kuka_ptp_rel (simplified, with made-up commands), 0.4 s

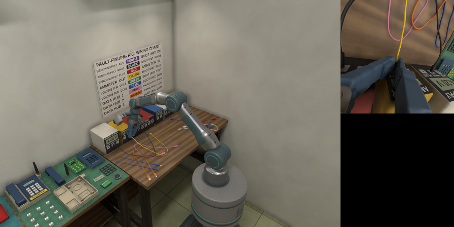R joints -2 43 73 22 65 -7, 694 107 55, 0 35 -94, 2 94 35, 7. Torso joints 23. Base. Camera -456 1008 1087, 56 -66 -51, -77 -64 -1

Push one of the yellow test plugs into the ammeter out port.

PTP_REL {A1 -0.05, A2 0.32, A3 -0.75, A4 -0.03, A5 0.32, A6 0.23}
GRIP(16.8)
